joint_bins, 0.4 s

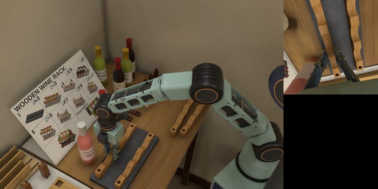R joints -49 38 -11 86 8 57 106, 446 368 58, 0 -1 -100, -94 -34 0, 23. Torso joints 307. Base. Camera -145 724 1070, 53 -47 -71, -65 -76 0

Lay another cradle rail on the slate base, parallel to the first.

128 130 128 129 129 125 128 25 128 128 128 128
